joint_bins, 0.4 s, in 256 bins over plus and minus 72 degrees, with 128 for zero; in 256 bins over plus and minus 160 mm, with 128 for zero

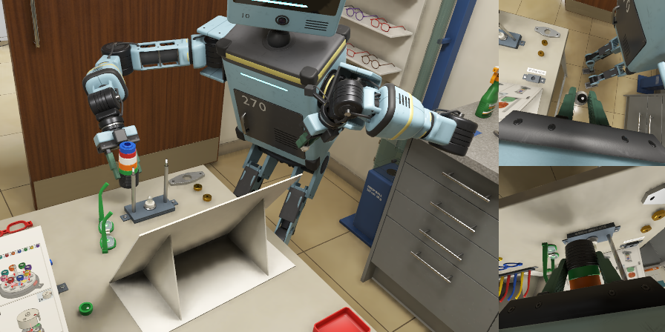R joints 104 49 -82 94 -75 50 -32, 586 -154 96, 25 66 -71, -93 37 2, 52. L joints 138 75 -90 128 135 -85 126, 316 237 242, -20 -49 -85, -93 36 1, 23. Torso joints 420. Base. Camera 1400 677 888, -74 -41 -54, -55 83 12

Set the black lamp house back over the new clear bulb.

128 131 126 139 122 125 138 84 128 128 128 128 128 128 128 32 128 128 128 128
